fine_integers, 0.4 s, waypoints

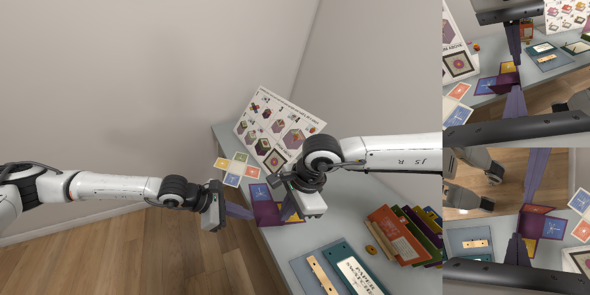R 384 -154 858, -2 0 -100, 98 19 -2, 0. L 378 -49 842, 15 -77 -62, -98 -19 1, 0. Base. Camera 154 11 1314, 75 10 -65, 13 -99 0
38377,-15393,85808,-19892,-24118,123,0,37770,-4852,84220,18623,-15308,9008,0,0,0,0

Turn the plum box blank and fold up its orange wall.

38370,-15365,85799,-19887,-24116,124,0,39671,-9473,83488,18617,-15291,9032,0,1,-1,-1
